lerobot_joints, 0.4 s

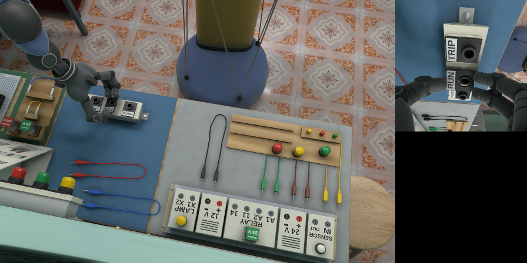R joints 119 70 -123 122 -61 17 -32, 617 -352 61, 4 38 -92, -100 9 0, 42, tips 0 -35 159, 15 30 160, -15 30 160. Torso joints 573. Base. Camera 1008 -27 949, -34 -5 -94, -9 100 -2
{"j1.pos": 118.9, "j2.pos": 70.3, "j3.pos": -123.0, "j4.pos": 121.8, "j5.pos": -61.4, "j6.pos": 17.3, "j7.pos": -32.1, "grip.pos": 28, "thumb_x.pos": 0.0, "thumb_y.pos": -35.1, "thumb_z.pos": 159.2, "index_x.pos": 15.2, "index_y.pos": 29.9, "index_z.pos": 159.7, "middle_x.pos": -15.2, "middle_y.pos": 29.7, "middle_z.pos": 160.1, "t1.pos": 573.0, "forward.pos": 0.0, "left.pos": 0.0, "turn_left.pos": 0.0}

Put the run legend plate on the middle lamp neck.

{"j1.pos": 121.5, "j2.pos": 61.5, "j3.pos": -124.7, "j4.pos": 123.0, "j5.pos": -68.9, "j6.pos": 13.1, "j7.pos": -25.4, "grip.pos": 18, "thumb_x.pos": 0.0, "thumb_y.pos": -32.5, "thumb_z.pos": 157.8, "index_x.pos": 15.2, "index_y.pos": 28.0, "index_z.pos": 159.4, "middle_x.pos": -15.2, "middle_y.pos": 28.1, "middle_z.pos": 159.8, "t1.pos": 572.4, "forward.pos": 0.0, "left.pos": 0.0, "turn_left.pos": 0.0}
